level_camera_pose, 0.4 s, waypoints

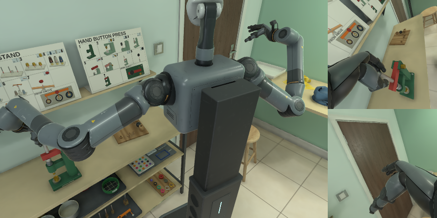R 473 308 1236, -77 42 49, 40 -29 87, 96, tips 17 -13 122, 29 106 123, 6 107 125, -18 107 121. L -559 652 743, 0 100 -1, -13 -1 -99, 21, tips 16 -28 124, 25 -65 124, 6 -66 125, -13 -41 66. Base. Camera 946, -1 54 84, 100 1 0
R618577559423542549540471587096t500500500i500500500m500500500r500500500 L360663436500600499487499401021t500500500i500500500m500500500r500500500 B500500500

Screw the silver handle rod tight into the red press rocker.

L360663436500600500566500425022t500499499i500499501
